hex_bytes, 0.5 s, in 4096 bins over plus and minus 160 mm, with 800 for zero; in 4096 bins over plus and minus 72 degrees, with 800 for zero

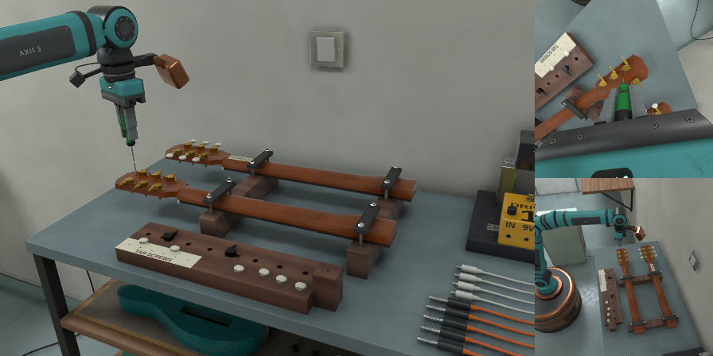R -319 351 1015, 0 100 -1, -67 1 74, 20. Base. Camera 555, -2 42 91, 100 4 0

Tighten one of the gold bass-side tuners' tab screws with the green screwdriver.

7CE8107F97FE7F515FFF0800800800
